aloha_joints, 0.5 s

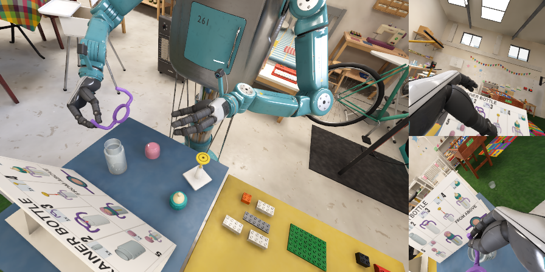R joints 30 44 -48 99 38 -35 121, 532 -149 197, 33 88 -34, 69 -47 -55, 4, tips 14 36 124, 21 55 125, 4 54 125. L joints 17 37 -47 117 -48 -37 139, 494 93 313, 63 -72 -29, -76 -48 -44, 92, tips 15 7 124, 21 -100 126, 4 -100 125. Torso joints 441. Base. Camera 795 245 613, -69 -18 -71, -43 88 19
[0.289, 0.646, -0.822, 2.050, -0.843, -0.644, 2.423, 0.96, 0.015, 0.007, 0.124, 0.021, -0.100, 0.126, 0.004, -0.100, 0.125, 0.519, 0.762, -0.838, 1.727, 0.662, -0.615, 2.109, 0.04, 0.014, 0.036, 0.124, 0.021, 0.055, 0.125, 0.004, 0.054, 0.125, 0.441, 0.000, 0.000, 0.000]

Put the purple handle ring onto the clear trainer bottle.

[0.220, 0.398, -0.773, 1.916, -1.203, -0.726, 2.590, 0.96, 0.015, 0.007, 0.124, 0.021, -0.099, 0.126, 0.004, -0.100, 0.125, 0.814, 0.393, -0.817, 1.412, 0.916, -1.088, 2.361, 0.00, 0.015, 0.042, 0.123, 0.021, 0.051, 0.124, 0.004, 0.052, 0.124, 0.441, 0.000, 0.000, 0.000]
